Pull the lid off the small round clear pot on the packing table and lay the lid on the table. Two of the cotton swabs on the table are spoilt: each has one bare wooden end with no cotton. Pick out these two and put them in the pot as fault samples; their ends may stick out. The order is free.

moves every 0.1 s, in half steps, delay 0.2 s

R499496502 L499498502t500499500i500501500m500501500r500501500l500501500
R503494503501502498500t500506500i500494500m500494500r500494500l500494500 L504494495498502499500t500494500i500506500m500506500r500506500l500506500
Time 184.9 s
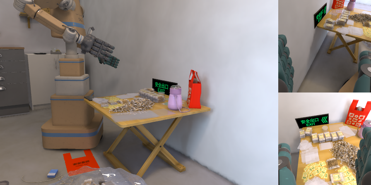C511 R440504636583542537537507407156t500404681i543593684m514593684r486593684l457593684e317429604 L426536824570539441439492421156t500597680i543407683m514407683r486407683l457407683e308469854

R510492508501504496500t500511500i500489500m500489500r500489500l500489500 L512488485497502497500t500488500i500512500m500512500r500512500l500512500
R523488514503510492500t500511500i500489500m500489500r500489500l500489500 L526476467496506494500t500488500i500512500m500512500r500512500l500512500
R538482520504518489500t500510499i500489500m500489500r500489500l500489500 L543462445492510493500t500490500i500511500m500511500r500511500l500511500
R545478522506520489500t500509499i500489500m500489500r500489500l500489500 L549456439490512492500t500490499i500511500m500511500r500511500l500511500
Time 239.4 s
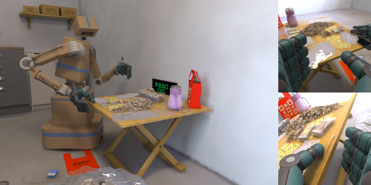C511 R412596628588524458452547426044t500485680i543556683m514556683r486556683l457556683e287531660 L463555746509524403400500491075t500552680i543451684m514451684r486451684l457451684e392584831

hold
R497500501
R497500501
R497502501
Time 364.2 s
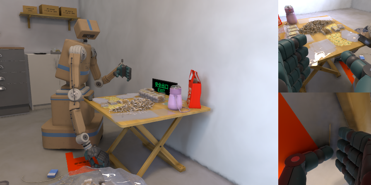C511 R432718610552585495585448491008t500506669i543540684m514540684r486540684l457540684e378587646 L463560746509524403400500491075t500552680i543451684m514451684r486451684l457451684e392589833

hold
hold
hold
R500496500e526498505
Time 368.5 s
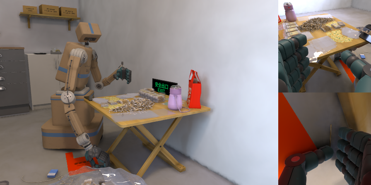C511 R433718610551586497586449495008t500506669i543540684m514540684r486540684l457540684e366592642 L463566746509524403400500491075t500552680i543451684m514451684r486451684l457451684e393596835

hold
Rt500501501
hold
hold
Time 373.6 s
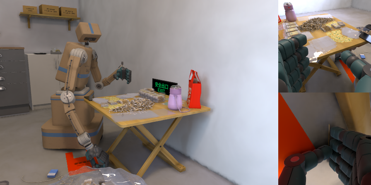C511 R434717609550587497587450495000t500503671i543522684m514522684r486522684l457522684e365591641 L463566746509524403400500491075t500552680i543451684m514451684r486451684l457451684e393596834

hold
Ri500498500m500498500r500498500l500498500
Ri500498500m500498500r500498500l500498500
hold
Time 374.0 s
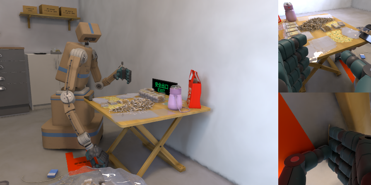C511 R434717609550587497587450495000t500503671i543520683m514520683r486520683l457520683e365591641 L463566746509524403400500491075t500552680i543451684m514451684r486451684l457451684e393596834

Rt500496502i500498500m500498500r500498500l500498500
hold
hold
R496500501i500498500m500498500r500498500l500498500
hold
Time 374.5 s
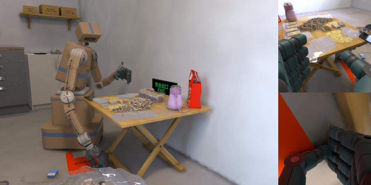C511 R434717609550587497587450495000t500502672i543519684m514519684r486519684l457519684e365591641 L463566746509524403400500491075t500552680i543451684m514451684r486451684l457451684e393596834

Rt500497501
Rt500497502i500498500m500498500r500498500l500498500
Ri500497500m500497500r500497500l500497500
hold
Ri500496499m500496499r500496499l500496499
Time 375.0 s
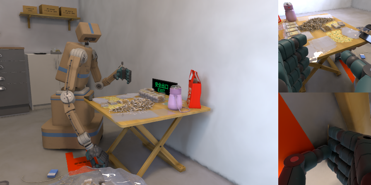C511 R434717609550587497587450495000t500502672i543518684m514518684r486518684l457518684e365591641 L463566746509524403400500491075t500552680i543451684m514451684r486451684l457451684e393596834

Rt500498501i500495498m500495498r500495498l500495498
hold
hold
R494500500t500499501
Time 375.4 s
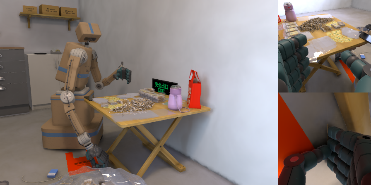C511 R434717609550587497587450495000t500501672i543517684m514517684r486517684l457517684e365591641 L463566746509524403400500491075t500552680i543451684m514451684r486451684l457451684e393596834

R494498500
R494496500
R494496500
R496494501
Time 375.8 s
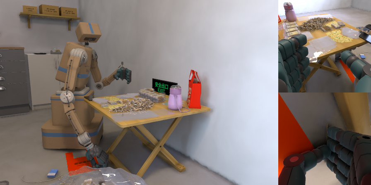C511 R434717609550587497587450495000t500501673i543516684m514516684r486516684l457516684e365591641 L463566746509524403400500491075t500552680i543451684m514451684r486451684l457451684e393596834

R497492501
R500488500
R500486500
hold
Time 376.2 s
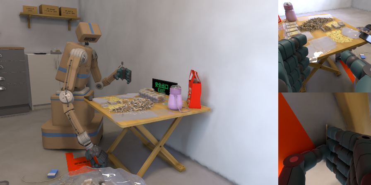C511 R433716609549587497587451495000t500499673i543515683m514515683r486515683l457515683e363590641 L463566746509524403400500491075t500552680i543451684m514451684r486451684l457451684e393596835

R500494500
Ri500499500m500499500r500499500l500499500
hold
hold
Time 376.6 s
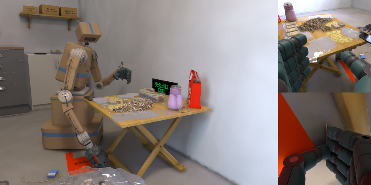C511 R433715609549587497587451495000t500499673i543515683m514515683r486515683l457515683e362590640 L463566746509524403400500491075t500552680i543451684m514451684r486451684l457451684e393596835

Ri500499500m500499500r500499500l500499500
Ri500500499m500500499l500500499
Rr500500499
Rl500501500
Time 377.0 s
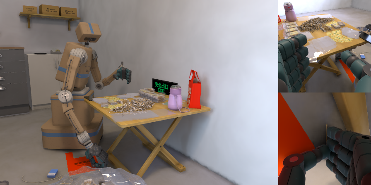C511 R433715609549587497587451495000t500499673i543515684m514515684r486515684l457515684e362590640 L463566746509524403400500491075t500552680i543451684m514451684r486451684l457451684e393596835

hold
R500494500
Ri500499500m500499500l500499500
Rr500499500
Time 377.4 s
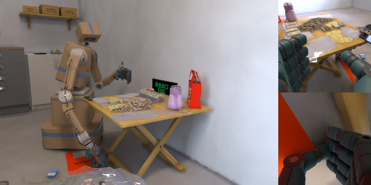C511 R433715609549587497587451495000t500500673i543516683m514516683r486516683l457516683e362590640 L463566746509524403400500491075t500552680i543451684m514451684r486451684l457451684e393596835

Rt500504497
Rt500506496
Rm500499500r500499500
hold
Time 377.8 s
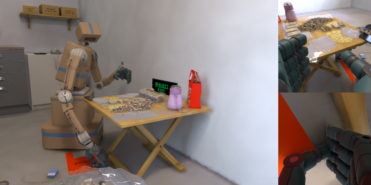C511 R433715609549587497587451495000t500500673i543516684m514516684r486516684l457516684e361590640 L463566746509524403400500491075t500552680i543451684m514451684r486451684l457451684e393596835

Rt500506496i500498500m500498500r500498500l500498500
hold
hold
Ri500497499m500497499r500497499l500497499
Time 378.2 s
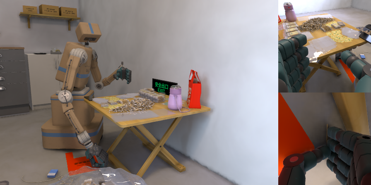C511 R433715609549587497587451495000t500500672i543516684m514516684r486516684l457516684e361590640 L463566746509524403400500491075t500552680i543451684m514451684r486451684l457451684e393596835

hold
hold
R500494500
hold
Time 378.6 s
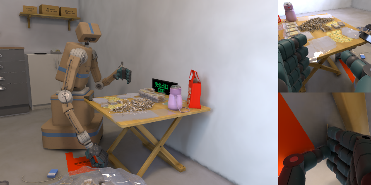C511 R433715609549587497587451495000t500501672i543516684m514516684r486516684l457516684e361590640 L463566746509524403400500491075t500552680i543451684m514451684r486451684l457451684e393596835

R500494500
R500492500
hold
R498494499
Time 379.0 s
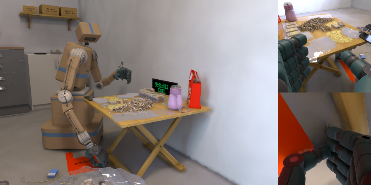C511 R434714609549587497587451495000t500501672i543516684m514516684r486516684l457516684e361590640 L463566746509524403400500491075t500552680i543451684m514451684r486451684l457451684e393596835

R499494502
R499492502
hold
R498494499
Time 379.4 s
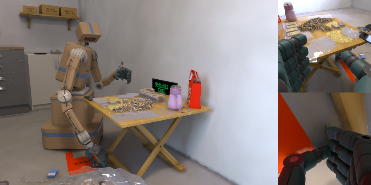C511 R434714609549587497587451495000t500501672i543516684m514516684r486516684l457516684e360590640 L463566746509524403400500491075t500552680i543451684m514451684r486451684l457451684e393596835

hold
hold
hold
R495484496503496497500
R489468490508492494500
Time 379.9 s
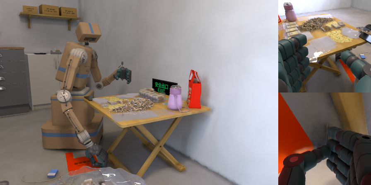C511 R433713609549587497587451495000t500501672i543516684m514516684r486516684l457516684e360589639 L463566746509524403400500491075t500552680i543451684m514451684r486451684l457451684e393596835

R479444482514486490500
R471422479520480486500
R462410474520476484500
R459402471520474484500
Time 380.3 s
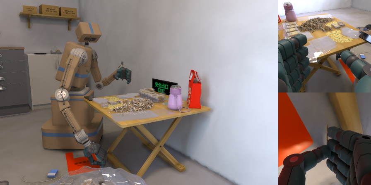C511 R431707607553585505585447497000t500501672i543516684m514516684r486516684l457516684e355585635 L463566746509523403400500491075t500552680i543451684m514451684r486451684l457451684e393596835

R458402468520476484500
R457404466516478484500
R458404462514478486500
R461404459514478486500
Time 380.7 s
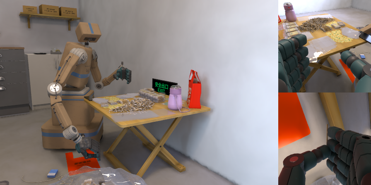C511 R422687601559576527578438503000t500501672i543516684m514516684r486516684l457516684e348573623 L463566746509523403400500491075t500552680i543451684m514451684r486451684l457451684e393596835

R465404456511480487500
R469404455508482488500
R474402455507484487500
R476402453507484487500
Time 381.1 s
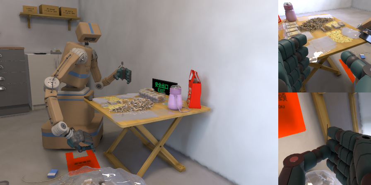C511 R414667593561567543571430509000t500501672i543516684m514516684r486516684l457516684e347561614 L463566746509524403400500491075t500552680i543451684m514451684r486451684l457451684e393596835

R480400455504482489500
R485398459503484491500
R490396461503484491500
R494396462503484491500
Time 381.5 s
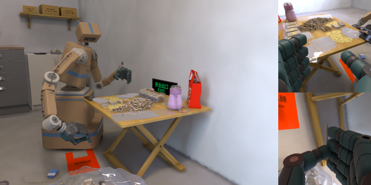C511 R409645582560560553563424516000t500501672i543516684m514516684r486516684l457516684e349552607 L463566746509524403400500491075t500552680i543451684m514451684r486451684l457451684e393596835

R502394465501482490500
R507394468501482492500
R513392475501482492500
R520392479501482492500
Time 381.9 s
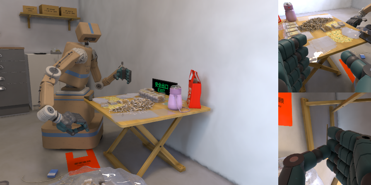C511 R408620573556555562554419523000t500501672i543516684m514516684r486516684l457516684e356540601 L463566746509524403400500491075t500552680i543451684m514451684r486451684l457451684e393596835

R531394483498482493500
R540396489498480493500
R549400498498480493500
R559408506498480493500
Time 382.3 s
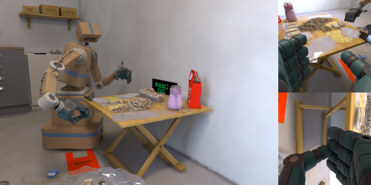C511 R412601568551553568547417530000t500501672i543516684m514516684r486516684l457516684e362533598 L463566746509524403400500491075t500552680i543451684m514451684r486451684l457451684e393596835

R569416516496480492500
R579424523496482492500
R584436534496482492500
R585448541494482492500
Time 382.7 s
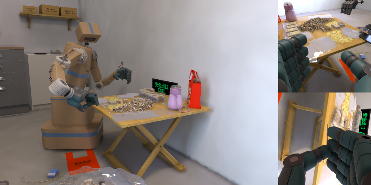C511 R426581568542552574537415539000t500501672i543516684m514516684r486516684l457516684e373524596 L464566746509524403400500491075t500552680i543451684m514451684r486451684l457451684e393595835

R587458548494484494500
R588466552494484492500
R588474558494486492500
R586482564494488492500
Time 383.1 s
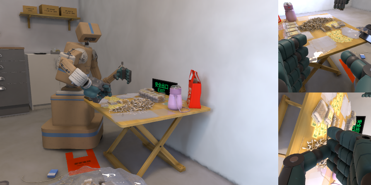C511 R445570576534553577527416546000t500501672i543516684m514516684r486516684l457516684e381518595 L463566746509524403400500491075t500552680i543451684m514451684r486451684l457451684e393595835

R582484569493488491500
R579488570493490489500
R577490571493490489500
R575492575491492488500
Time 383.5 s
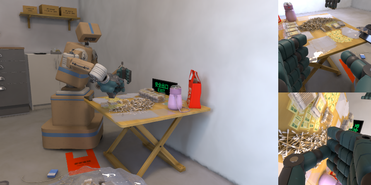C511 R465566589528555578517417553000t500501672i543516684m514516684r486516684l457516684e388518596 L463566746509524403400500491075t500552680i543451684m514451684r486451684l457451684e393595835

R576492580491492488500
R571492580492492487500
R571494580492494487500
R569492581492494487500
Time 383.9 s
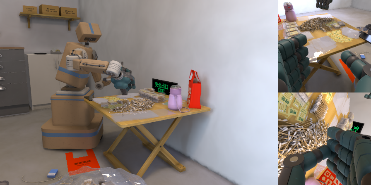C511 R482565605526558577506419559000t500501672i543516684m514516684r486516684l457516684e394522597 L463566746509524403400500491075t500552680i543451684m514451684r486451684l457451684e393595835

R569490581491494484500
R569490581489496483500
R567490581489498483500
R568490583489498483500
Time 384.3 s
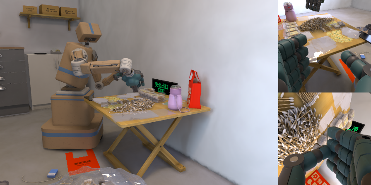C511 R499564623527561575495424564000t500501672i543516684m514516684r486516684l457516684e402529600 L463566746509524403400500491075t500552680i543451684m514451684r486451684l457451684e393596835

R569490581490498481500
R569488581490500481500
R569488581490502481500
R569490581488502481500
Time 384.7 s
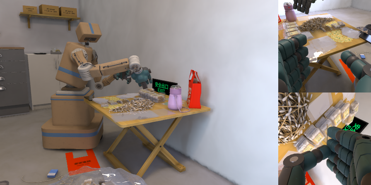C511 R515563641533564570484431571000t500501672i543516684m514516684r486516684l457516684e412537606 L464566746509524403400500491075t500552680i543451684m514451684r486451684l457451684e393596835

R571492580486504480500
R571494580484506480500
R570498580483508477500
R569506575481510476500
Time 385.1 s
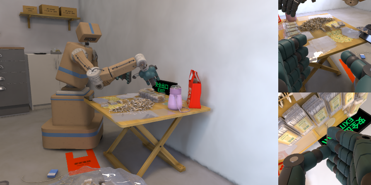C511 R533561660543566562476443578000t500501672i543516684m514516684r486516684l457516684e428547619 L463566746509524403400500491075t500552680i543451684m514451684r486451684l457451684e393596835

R563518567478510478500
R553524559476510477500
R537524540481508483500
R520516522487506489500
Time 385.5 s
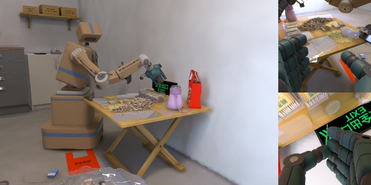C511 R547563674556566550473458586000t500501672i543516684m514516684r486516684l457516684e436555631 L463566746509524403400500491075t500552680i543451684m514451684r486451684l457451684e393596835

R506510508
R499504504499502497500
hold
hold
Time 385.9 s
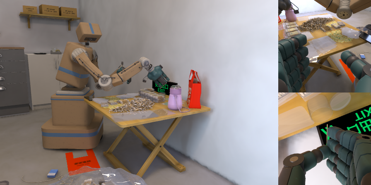C511 R553567679564566540473470592000t500501672i543516684m514516684r486516684l457516684e438561639 L463566746509524403400500491075t500552680i543451684m514451684r486451684l457451684e393596835

hold
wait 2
R496498501
hold
hold
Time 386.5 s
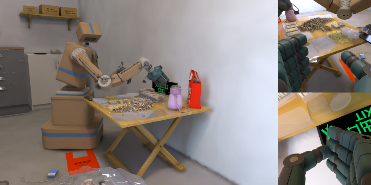C511 R553567680564565540474470592000t500501672i543516684m514516684r486516684l457516684e437561639 L463566746509524403400500491075t500552680i543451684m514451684r486451684l457451684e393596835

R498494499
hold
R500502500
R502514501
R502526501
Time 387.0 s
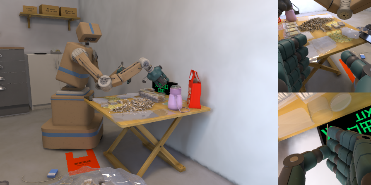C511 R553567679564565540474470592000t500501672i543516684m514516684r486516684l457516684e437562639 L463566746509524403400500491075t500552680i543451684m514451684r486451684l457451684e393596835

R503530499
R503528499
R500522500
R497516501
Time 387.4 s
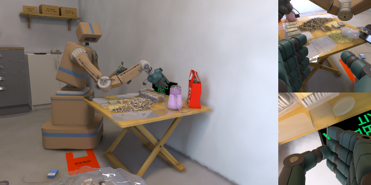C511 R554573679564565540474470592000t500501672i543516684m514516684r486516684l457516684e436564640 L463566746509524403400500491075t500552680i543451684m514451684r486451684l457451684e393596835

R497512501
R499506502
hold
R498496499
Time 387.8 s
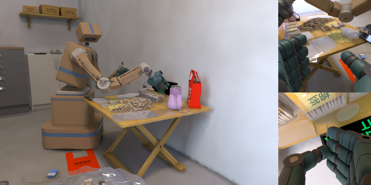C511 R554578679564565540474470592000t500501672i543516684m514516684r486516684l457516684e435566641 L463566746509524403400500491075t500552680i543451684m514451684r486451684l457451684e393596835

R498496499
hold
Rt500494503i500498499m500498499r500498499l500498499
hold
Rt500494503
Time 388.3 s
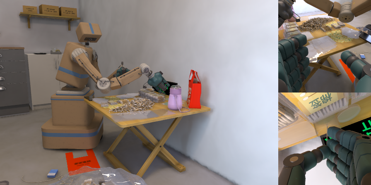C511 R554579679564565540474470592000t500501672i543516684m514516684r486516684l457516684e435566641 L463566746509524403400500491075t500552680i543451684m514451684r486451684l457451684e393596835

Rt500494503
Ri500501500m500501500r500501500l500501500
Rt500497502
R497496501t500498502
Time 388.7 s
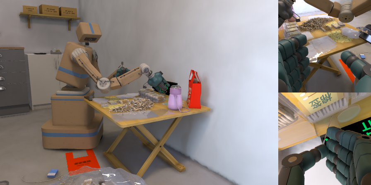C511 R554579679564565540474470592000t500495675i543515683m514515683r486515683l457515683e435566641 L463566746509524403400500491075t500552680i543451684m514451684r486451684l457451684e393596835

Rt500498502
hold
hold
R497490501 L497492501
R497476501e505482510 L497480501e504486495
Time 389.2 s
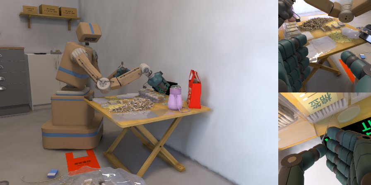C511 R554579679564565540474470592000t500491678i543516683m514516683r486516683l457516683e435566641 L463566746509524403400500491075t500552680i543451684m514451684r486451684l457451684e393596835

R500458500e504464514 L499466502501500498500e501470490
R500446500e505452517 L497454501e502460488
R497444501500500500500e505450517 L497446501e507456492
R497446501e503452516 L499448502e507456492
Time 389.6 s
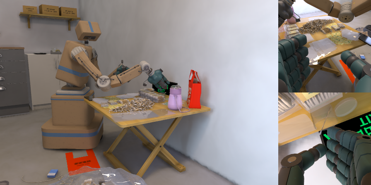C511 R554572679565565540473470592000t500491678i543516683m514516683r486516683l457516683e435562641 L463560746509524403400501491075t500552680i543451684m514451684r486451684l457451684e393592834

R497454501e502454518 L499454502e502458488
R497458501e502454518 L499456502e500460487
R500456500e502454518 L499456502e500458487
R498458499e500454517 L497460501e498460487
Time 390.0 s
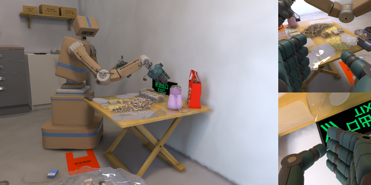C511 R554562679565565541473469591000t500491678i543516683m514516683r486516683l457516683e434551643 L463550746509524403400500491075t500552680i543451684m514451684r486451684l457451684e393583833

R497460501e500456517 L497460501e498460487
R497460501e500454517 L499460502e498460487
R497460501e502452518 L499460502e498458487
R498464499e502452518 L497462501e496458486
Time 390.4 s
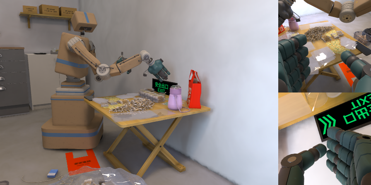C511 R554553679565565540473469591000t500491678i543516683m514516683r486516683l457516683e434541645 L463541746509524403400500491075t500552680i543451684m514451684r486451684l457451684e392573831

R497474501e500456519 L497472501e493462485
Re503474516 L500486500499500502500e494478487
R497498501
R498500499499500502500 L499498502
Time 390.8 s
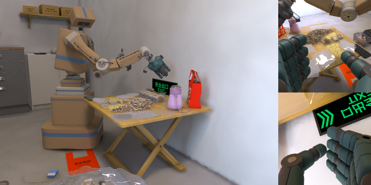C511 R554547679565565541473469591000t500491678i543516683m514516683r486516683l457516683e432531648 L463534746509524403400500491075t500552680i543451684m514451684r486451684l457451684e390564829

hold
hold
Ri500502500m500502500r500502500l500502500
hold
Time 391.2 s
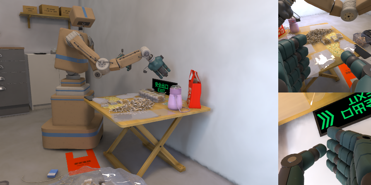C511 R554548679564565540473469591000t500491678i543516683m514516683r486516683l457516683e432530648 L463535746509524403400499491075t500552680i543451684m514451684r486451684l457451684e390564828

hold
Ri500502500m500502500r500502500l500502500
hold
Ri500502500m500502500r500502500l500502500
hold
Ri500502500m500502500r500502500l500502500
hold
Ri500502500m500502500r500502500l500502500
hold
Ri500502500m500502500r500502500l500502500
hold
Ri500502500m500502500r500502500l500502500
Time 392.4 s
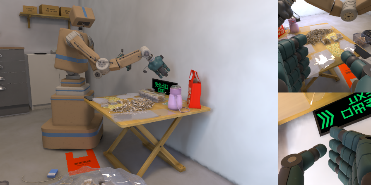C511 R554547679564565540473470591005t500491678i543522684m514522684r486522684l457522684e432530648 L463535746509524403400499491075t500552680i543451684m514451684r486451684l457451684e390564828

Ri500502500m500502500r500502500l500502500
Ri500502500m500502500r500502500l500502500
R499494504i500502500m500502500r500502500l500502500
Ri500502500m500502500r500502500l500502500
Ri500502500m500502500r500502500l500502500
Ri500502500m500502500r500502500l500502500
hold
Rt500506497
